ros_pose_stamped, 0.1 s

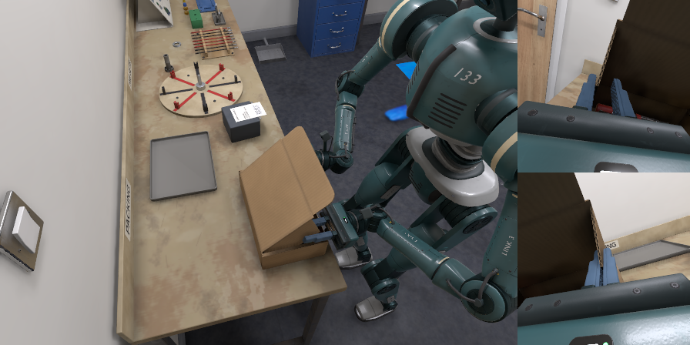R 439 -125 123, 97 -9 24, -8 -99 -8, 2. L 434 125 115, 98 9 20, 8 -99 7, 25. Base. Camera 628 501 849, -13 -62 -77, -97 23 -2
right_pose: {position: {x: 0.4390, y: -0.1253, z: 0.1226}, orientation: {x: 0.614, y: -0.057, z: 0.787, w: 0.004}}
right_gripper: {position: 0.0020}
left_pose: {position: {x: 0.4338, y: 0.1253, z: 0.1151}, orientation: {x: -0.632, y: -0.052, z: -0.773, w: 0.006}}
left_gripper: {position: 0.0252}
base: {forward: 0.0000, left: 0.0000, turn_left: 0.000}

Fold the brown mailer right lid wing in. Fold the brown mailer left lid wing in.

right_pose: {position: {x: 0.4406, y: -0.1223, z: 0.1156}, orientation: {x: 0.628, y: -0.050, z: 0.776, w: 0.004}}
right_gripper: {position: 0.0003}
left_pose: {position: {x: 0.4057, y: 0.1291, z: 0.1081}, orientation: {x: -0.634, y: -0.038, z: -0.772, w: -0.005}}
left_gripper: {position: 0.0282}
